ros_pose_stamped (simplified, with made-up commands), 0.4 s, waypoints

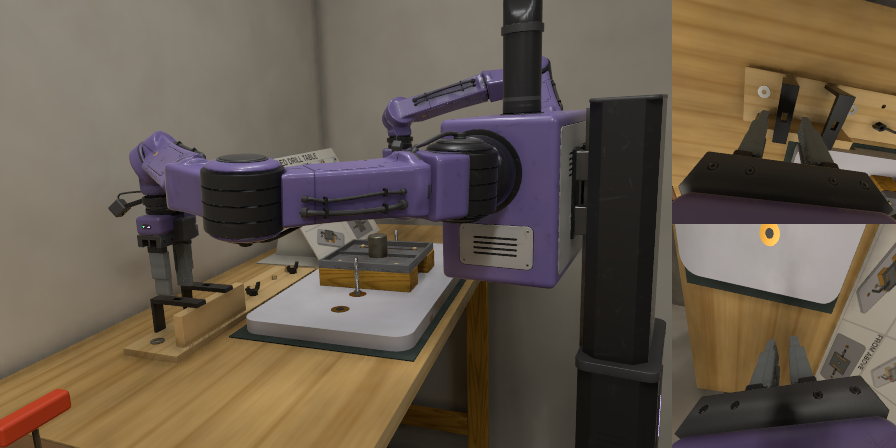R 460 -380 145, 0 1 -100, 85 52 0, 18. L 537 347 100, 0 0 -100, 15 -99 0, 42. Base. Camera -186 945 363, 54 -82 -20, -84 -54 -6
right_pose: {position: {x: 0.4602, y: -0.3804, z: 0.1448}, orientation: {x: -0.490, y: -0.872, z: -0.003, w: 0.003}}
right_gripper: {position: 0.0183}
left_pose: {position: {x: 0.5368, y: 0.3467, z: 0.0997}, orientation: {x: -0.997, y: -0.075, z: 0.001, w: 0.001}}
left_gripper: {position: 0.0423}
base: {forward: 0.0000, left: 0.0000, turn_left: 0.000}

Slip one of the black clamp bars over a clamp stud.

right_pose: {position: {x: 0.4604, y: -0.3804, z: 0.1448}, orientation: {x: -0.490, y: -0.872, z: -0.003, w: 0.003}}
left_pose: {position: {x: 0.5358, y: 0.3452, z: 0.0686}, orientation: {x: -0.997, y: -0.075, z: 0.001, w: 0.001}}
